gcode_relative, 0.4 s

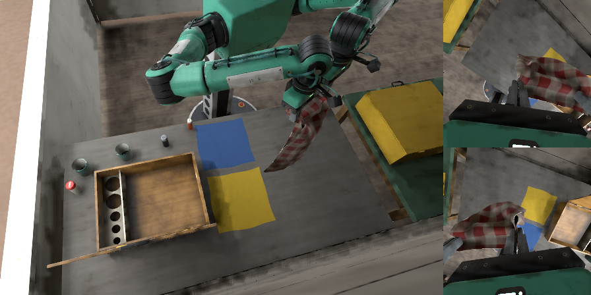R 581 -239 488, 12 3 -99, 16 -99 -1, 4. L 558 -96 485, 13 3 -99, 16 -99 -1, 2. Base. Camera 791 -681 1092, -35 30 -89, 56 83 6

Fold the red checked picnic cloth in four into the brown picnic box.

T1 G91 G1 X2.2 Y-4.4 Z4.7 A0.0 B-0.2 C0.7 S4.0
T2 G91 G1 X-0.1 Y-4.2 Z5.1 A0.0 B0.2 C0.8 S3.1
